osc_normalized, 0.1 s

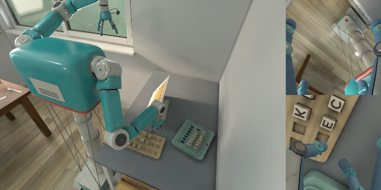R 113 -498 76, -1 0 -100, 93 -36 -1, 28, tips 0 -21 123, 92 0 113, 0 20 123, -94 0 111. L 418 -16 568, 0 0 -100, 0 -100 0, 126, tips 0 73 123, 73 0 123, 0 -73 123, -73 0 123. Base. Camera -476 -656 894, 70 30 -65, 39 -92 0

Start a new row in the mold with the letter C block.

[-0.034, 0.094, -0.034, 0.010, 0.003, 0.116, 0.56, 0.000, 0.000, 0.000, 0.000, 0.000, 0.000, 0.000, 0.000, 0.000, 0.000, 0.000, 0.000, 0.000, 0.000, 0.000, 0.000, 0.000, 0.000, -1.00, 0.000, 0.000, 0.000, 0.000, 0.000, 0.000, 0.000, 0.000, 0.000, 0.000, 0.000, 0.000, 0.000, 0.000, 0.000]
